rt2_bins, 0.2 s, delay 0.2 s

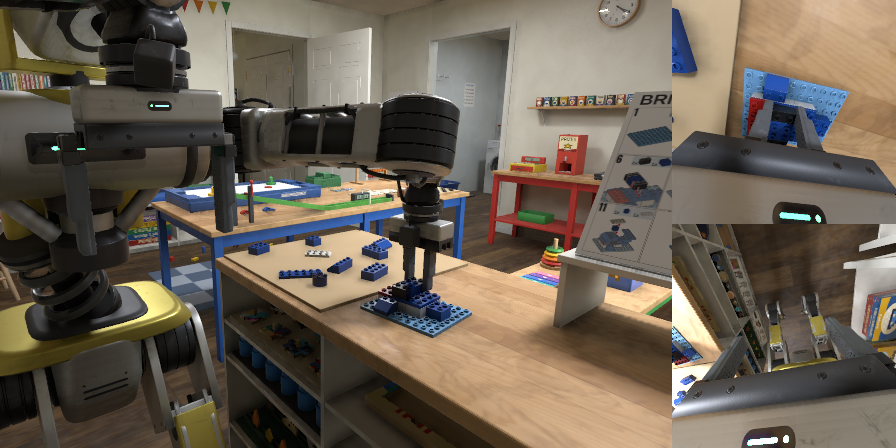R 278 17 1048, 0 0 -100, 0 -100 0, 110. L 166 514 849, 0 1 -100, 100 9 0, 31. Base. Camera 676 -103 1144, -75 61 -23, 63 78 1

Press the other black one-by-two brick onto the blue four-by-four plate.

0 128 128 128 128 128 128 0 128 128 132 127 129 129 208 128 128 128
